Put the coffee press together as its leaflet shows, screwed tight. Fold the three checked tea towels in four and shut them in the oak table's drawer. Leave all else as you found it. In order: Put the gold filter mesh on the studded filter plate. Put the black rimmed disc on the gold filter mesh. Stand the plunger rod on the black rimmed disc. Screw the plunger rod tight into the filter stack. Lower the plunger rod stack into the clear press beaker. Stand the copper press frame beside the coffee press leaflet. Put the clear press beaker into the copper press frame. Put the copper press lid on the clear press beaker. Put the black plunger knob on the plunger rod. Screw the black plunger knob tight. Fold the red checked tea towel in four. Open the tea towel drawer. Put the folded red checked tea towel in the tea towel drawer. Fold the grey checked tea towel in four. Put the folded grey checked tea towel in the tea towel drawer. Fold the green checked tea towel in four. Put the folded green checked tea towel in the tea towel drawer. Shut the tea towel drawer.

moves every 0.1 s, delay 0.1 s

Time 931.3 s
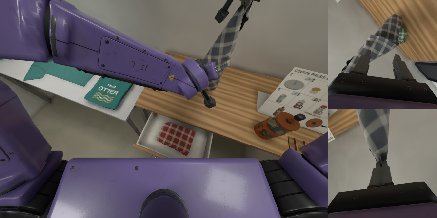C562 R571539373555553565424500565003e594517273 L543579331552553567421560514056e442510277 E500562

hold
hold
hold
hold
hold
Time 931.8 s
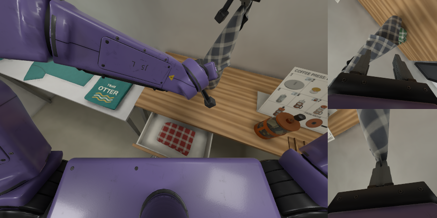C562 R571539373555553565424500565003e594517273 L543579331552553567421560514056e442510277 E500562

hold
hold
hold
hold
hold
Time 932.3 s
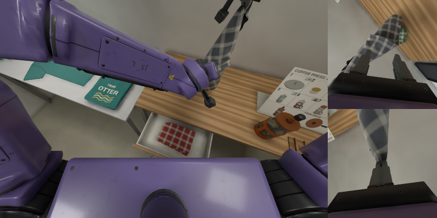C562 R571539373555553565424500565003e594517273 L543579331552553567421560514056e442510277 E500562

hold
hold
hold
hold
hold
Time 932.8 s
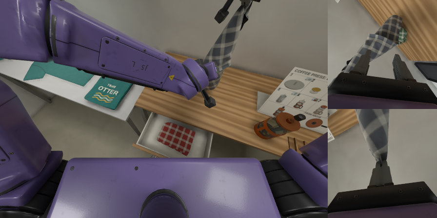C562 R571539373555553565424501565003e594517273 L543579331552553567421560514056e442510277 E500562

hold
hold
hold
hold
hold
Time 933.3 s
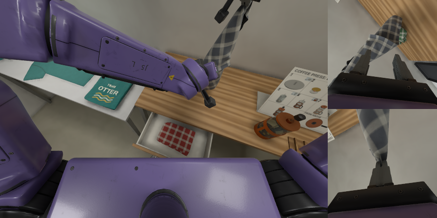C562 R571539373555553565424501565003e594517273 L543579331552553567421560514056e442510277 E500562

hold
hold
hold
hold
hold
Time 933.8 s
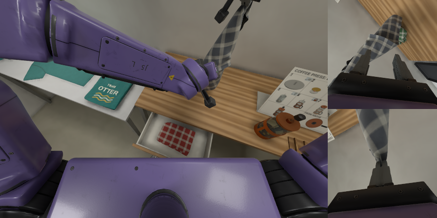C562 R571539373555553565424501565003e594517273 L543579331552553567421560514056e442510277 E500562

hold
hold
hold
hold
hold
hold
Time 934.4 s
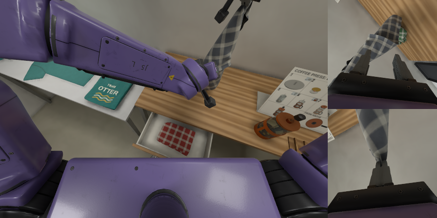C562 R571539373555553565424500565003e594517273 L543579331552553567421560514056e442510277 E500562

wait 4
R500501499500501500500 L500501500501500500491
R501501498500502501500 L500502500501500501500
R501502496500505502500 L500502499502500502500
R501502495499508503500 L500503499502501502500
R502503493498512504500 L500503498503501503500e502501501
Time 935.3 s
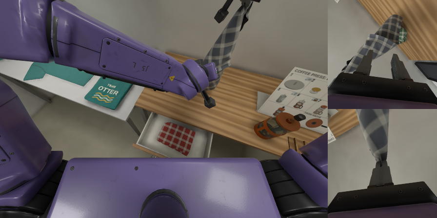C562 R571539372556554563425500566003e593517273 L543579331551553568420559515047e443510277 E500562

R502504491498514505500 L500504499504501504500e501503504
R502505489497516505500 L500504498505501505500e501504506
R503504488497518506500 L500504498505502505500e501505506
R503504487497520507500 L500504498505502505500e502502503
R503505487497520507500 L500504498505502505500
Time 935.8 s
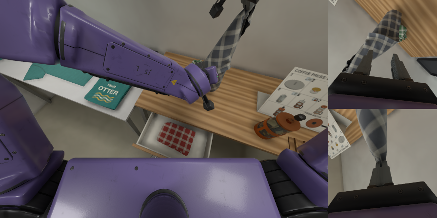C562 R572541368563560549441497580003e587515274 L543580330549552570417553519047e443511279 E500562

R502505487497521507500 L501505498506502505500
R502505486497521507500 L501504498506502506500
R502504486497521507500 L501505498506502506500
R503505486497520507500 L501504498506502506500
R503504486497520507500 L501504498506502505500
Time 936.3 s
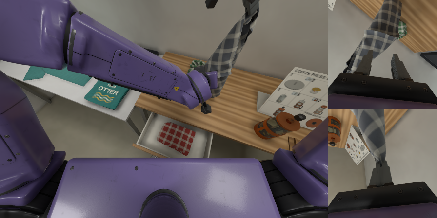C562 R573542363568569526468496595003e579513277 L543582330548550573414544526047e446511278 E500562

R502505486497521507500 L501504498506502505500
R501504486497521507500 L501505498505502505500e505501501
R501505486497521507500 L500505498505502506500e504503504
R501504487498520507500 L500505498505502506500e502505507
R501504487500521506500 L501505497506502506500e503505506
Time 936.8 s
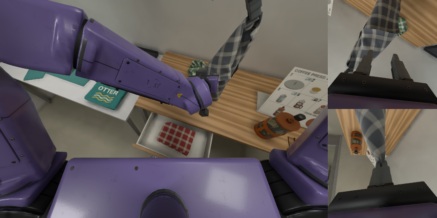C562 R574544357564577502499498600003e573514280 L543583329546547575412535532047e449511277 E500562

R502504487501521505500 L501504497506502505500
R502504487502521504500 L501504497506502505500
R502504487502521504500 L501504498506502506500
R501504487503521504500 L501504498506502506500
R501504487503522505500e494498499 L501504498506502506500e507501500
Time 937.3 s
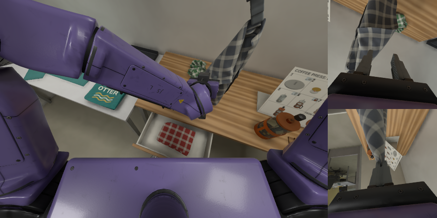C562 R575545351556581485529498596003e570514281 L544585328544544578410524537047e451512278 E500562

R501504488502522505500e492497497 L501504498506502505500e505504504
R501504488502522504500e491496497 L501505497505502505500e503505507
R500503488502521504500e494497497 L500505498505502505500e503505507
R501503488503521504500e497497496 L500505498505502506500e505504504
R501503488503520504500e498497496 L501504498506502506500
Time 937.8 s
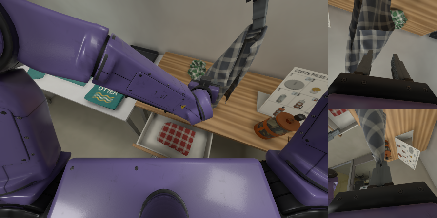C562 R575547346543586471559497581003e568513280 L544587327543541580410513542047e453514279 E500562

R501504489502519504500e499497496 L501504497506501505500
R501503490502517504500e499497496 L501503498505501504500
R501503492502515503500 L500503498504501504500
R500502494501512502500 L500503499503501503500
R500502495501509502500 L500502499502501502500
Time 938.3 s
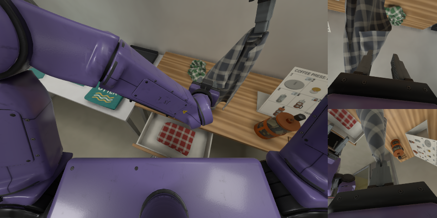C562 R576548342529589465578499562003e568512278 L545588326542538582410503544047e456514279 E500562

R500502497500506502500 L500502500501501501500
R500501498500504501500 L500501500
R500501499
hold
hold
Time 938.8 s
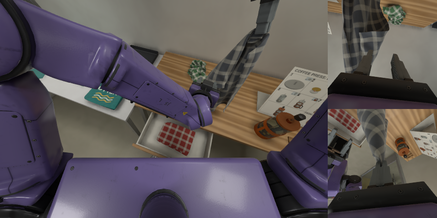C562 R576548340524590463584500554003e569512278 L545588326542538582411500545047e457514278 E500562

hold
hold
hold
hold
hold
hold
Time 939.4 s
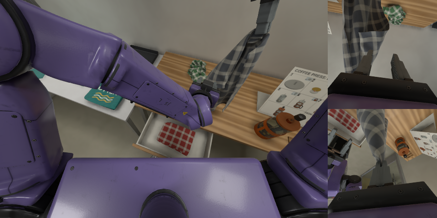C562 R576548340524590463584500554003e569512278 L545588326542538582411501545047e457514278 E500562

hold
hold
hold
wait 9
R500501500500499499500
R500500501499497499500
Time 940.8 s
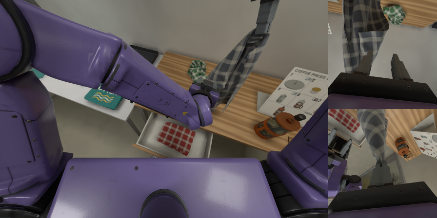C562 R576548340524590463584500554003e569512278 L545588326542538582411501545047e457514278 E500562

R500499502498494497500
R501498502496491495500
R501497503495488493500e475501504
R502496504494486492500
R502495505493484491500
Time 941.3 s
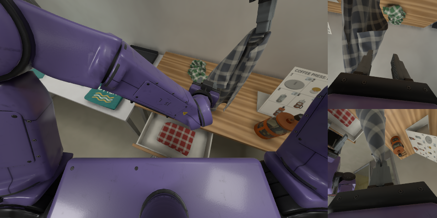C562 R576547341534586462577498564003e564512279 L545588326542538582411500545047e457514278 E500562

R502495505493483491500
R503495506492483491500
R503495506492483491500
R503495507492483490500
R503495507493482490500
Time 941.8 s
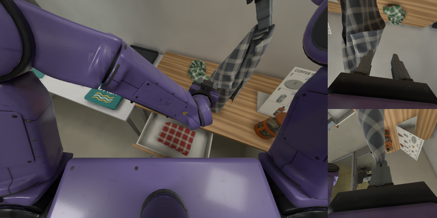C562 R578545344554576464558497581003e555513281 L545588326542538582411501545047e457514278 E500562

R502495507493482490500
R503494507493482490500
R503494507494484488500
R504493508496485486500
R503493508497486485500
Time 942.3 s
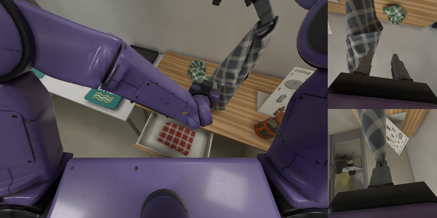C562 R579542347573562473536499593003e552513279 L545588326542538582411501545047e457514278 E500562

R503493509498486484500
R503493509498486484500
R503493509498486484500
R503492509498486484500
R503493509498486484500
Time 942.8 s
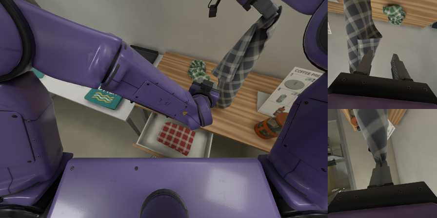C562 R581539351590542488515497599003e550511276 L545588326542538582411501545047e457514278 E500562

R503493509498487484500
R503493509498487485500
R502494508498489487500
R501495506498490489500
R501497504499493492500
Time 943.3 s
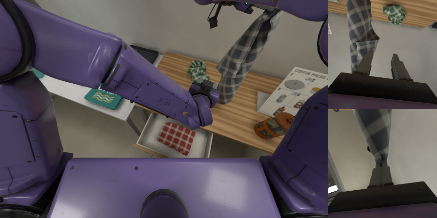C562 R582536355598521505496498600003e549509273 L545588326542538582411501545047e457514278 E500562

R501498503499495494500
R501499502500497497500
hold
hold
hold
